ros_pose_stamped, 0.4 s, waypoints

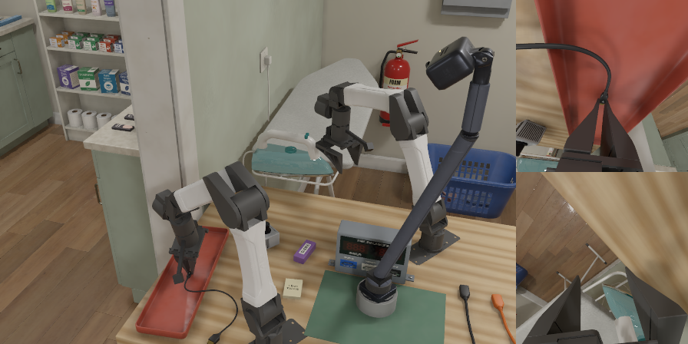R 401 -297 117, 2 -3 -100, -7 100 -3, 75. L 384 321 20, 21 -26 -94, 76 65 -1, 10. Camera -627 822 993, 69 -51 -51, -60 -80 -2
right_pose: {position: {x: 0.4015, y: -0.2965, z: 0.1170}, orientation: {x: -0.036, y: 0.999, z: -0.014, w: 0.009}}
right_gripper: {position: 0.0750}
left_pose: {position: {x: 0.3842, y: 0.3207, z: 0.0197}, orientation: {x: 0.414, y: 0.895, z: -0.073, w: 0.152}}
left_gripper: {position: 0.0098}

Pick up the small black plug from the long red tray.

right_pose: {position: {x: 0.4347, y: -0.2606, z: 0.1374}, orientation: {x: -0.135, y: 0.979, z: -0.010, w: 0.151}}
right_gripper: {position: 0.0700}
left_pose: {position: {x: 0.3890, y: 0.3154, z: 0.0723}, orientation: {x: 0.393, y: 0.902, z: -0.084, w: 0.160}}
left_gripper: {position: 0.0000}
